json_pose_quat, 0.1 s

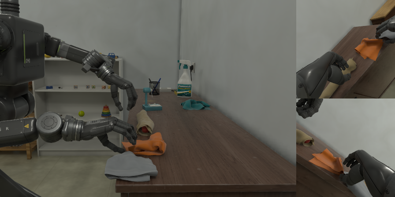R 475 -308 837, 70 7 -71, 71 8 70, 33, tips 15 23 124, 21 71 126, 4 70 125, -13 72 122, -28 73 109. L 457 -87 903, 16 -6 -99, -94 31 -17, 18, tips 15 -30 125, 21 -64 126, 4 -63 126, -12 -63 122, -27 -66 109. Base. Camera 512 -996 1108, 4 98 -18, 100 -4 1
{"right": {"position": [0.475, -0.308, 0.837], "rotation": [0.257, 0.618, 0.687, 0.281], "gripper": 0.033, "thumb": [0.015, 0.023, 0.124], "index": [0.021, 0.071, 0.126], "middle": [0.004, 0.070, 0.125], "ring": [-0.013, 0.072, 0.122], "little": [-0.028, 0.073, 0.109]}, "left": {"position": [0.457, -0.087, 0.903], "rotation": [0.049, -0.584, 0.807, -0.070], "gripper": 0.018, "thumb": [0.015, -0.030, 0.125], "index": [0.021, -0.064, 0.126], "middle": [0.004, -0.063, 0.126], "ring": [-0.012, -0.063, 0.122], "little": [-0.027, -0.066, 0.109]}, "base": [0.000, 0.000, 0.000]}

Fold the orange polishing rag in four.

{"right": {"position": [0.485, -0.310, 0.835], "rotation": [0.259, 0.619, 0.686, 0.281], "middle": [0.004, 0.071, 0.125], "ring": [-0.013, 0.071, 0.122]}, "left": {"thumb": [0.015, -0.031, 0.124], "ring": [-0.012, -0.064, 0.122], "little": [-0.028, -0.065, 0.109]}}
